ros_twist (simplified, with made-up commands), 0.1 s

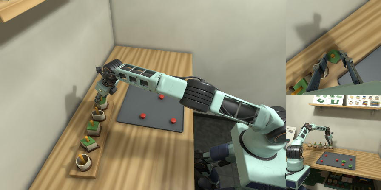R 796 -123 928, 42 -17 -89, -39 -92 0, 48. Base. Camera 454 461 1606, 13 -69 -71, -98 -20 1

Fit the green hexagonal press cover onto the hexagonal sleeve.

twist: {linear: {x: 0.000, y: 0.000, z: 0.000}, angular: {x: -0.01, y: 0.04, z: -0.01}}
gripper: {position: 0.064}
cmd_vel: {linear: {x: 0.000, y: 0.000}, angular: {z: 0.00}}
